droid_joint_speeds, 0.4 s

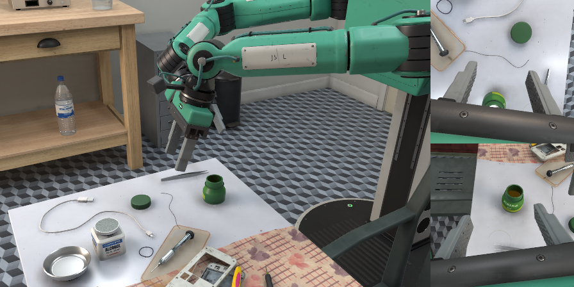R joints 80 29 -88 75 130 -47 104, 704 3 124, 4 84 -55, 98 9 20, 80. L joints 95 15 -104 58 91 -66 35, 820 95 124, 31 -5 -95, -16 -99 0, 64. Torso joints 530. Camera 1153 827 564, -45 -77 -45, -87 49 2

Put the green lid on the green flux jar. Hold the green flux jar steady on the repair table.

[-0.27, -0.04, 0.02, 0.04, 0.08, 0.61, 0.26, 0.27, -0.19, -0.27, -0.03, -0.46, -0.05, 0.26, -0.21, 0.42, 0.003]
